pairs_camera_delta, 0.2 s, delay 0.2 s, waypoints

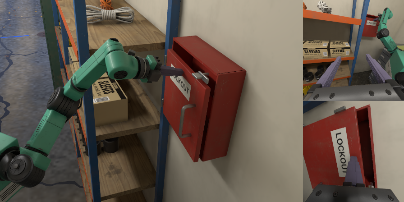R 92 -97 974, 83 2 56, 41 -70 -58, 0. L -746 -136 1238, 96 21 18, 11 32 -94, 80. Camera 2009, 4 -85 -53

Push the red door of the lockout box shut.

R: position x=+9 y=-1 z=+2 rotation rx=+0.2 ry=+0.3 rz=-0.1 | L: position x=+0 y=+0 z=+0 rotation rx=+0.1 ry=+0.0 rz=+0.0
